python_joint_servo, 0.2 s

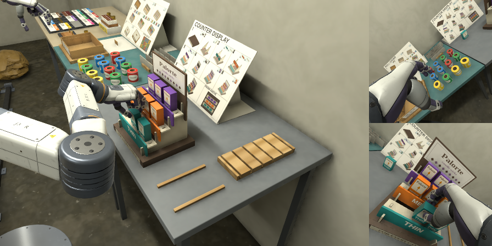R joints 73 65 -82 137 23 -83 85, 511 -241 134, 33 -6 -94, 93 -17 34, 20, tips 16 28 124, 24 63 125, 7 63 125, -10 43 56, -22 42 51. L joints 101 92 -79 114 97 -62 2, 483 395 273, 16 -7 -98, -91 37 -18, 76, tips 15 -1 125, 24 -92 125, 6 -92 125, -10 -40 66, -21 -39 59. Torso joints 651. Base. Camera 91 -929 664, 55 59 -59, 73 -68 0
right.servo_j([1.269, 1.128, -1.429, 2.387, 0.404, -1.456, 1.491])
right.gripper.move(0.020)
right.move_thumb(0.016, 0.028, 0.124)
right.move_index(0.024, 0.063, 0.125)
right.move_middle(0.007, 0.063, 0.125)
right.move_ring(-0.010, 0.043, 0.056)
right.move_little(-0.022, 0.042, 0.051)
left.servo_j([1.754, 1.602, -1.382, 1.996, 1.696, -1.088, 0.042])
left.gripper.move(0.076)
left.move_thumb(0.015, -0.001, 0.125)
left.move_index(0.024, -0.092, 0.125)
left.move_middle(0.006, -0.092, 0.125)
left.move_ring(-0.010, -0.040, 0.066)
left.move_little(-0.021, -0.039, 0.059)
torso.move(0.651)
base.move(0.000, 0.000, 0.000)

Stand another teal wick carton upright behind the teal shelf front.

right.servo_j([1.245, 1.122, -1.440, 2.377, 0.371, -1.446, 1.502])
right.gripper.move(0.005)
right.move_thumb(0.017, 0.041, 0.121)
right.move_index(0.023, 0.056, 0.124)
right.move_middle(0.006, 0.058, 0.123)
right.move_ring(-0.010, 0.043, 0.055)
right.move_little(-0.021, 0.041, 0.051)
left.move_thumb(0.015, -0.001, 0.124)
left.move_index(0.024, -0.093, 0.125)
left.move_middle(0.006, -0.093, 0.125)
